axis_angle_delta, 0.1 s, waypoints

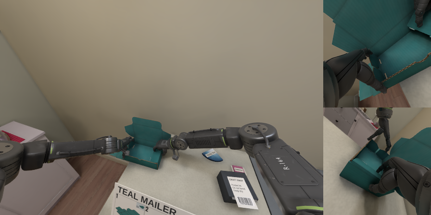R 538 -34 850, 8 16 -98, 46 87 18, 24, tips 12 17 105, 13 70 105, 5 36 62, -8 34 56, -18 33 50. L 566 158 856, 1 1 -100, -96 29 -1, 81, tips 5 3 104, 18 -110 89, 3 -112 91, -11 -111 88, -26 -105 70. Base. Camera 141 -9 1449, 83 -8 -55, -10 -100 0

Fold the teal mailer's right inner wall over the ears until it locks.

right position: 0.0 -0.4 -0.4; rotation: -0.89 0.46 0.00 9.7; gripper: 0.3; thumb: 0.1 0.6 -0.2; index: 0.0 -0.9 -0.1; middle: 0.0 0.0 -0.1; ring: 0.0 0.0 -0.2; little: 0.0 0.0 -0.1
left position: 0.1 0.0 -0.3; rotation: 0.17 0.95 -0.27 1.2; thumb: 0.1 -0.1 0.0; index: 0.0 0.0 0.0; middle: 0.1 0.2 0.2; ring: 0.0 0.1 0.0; little: 0.0 0.0 0.0
base: 0.0 0.0 0.0
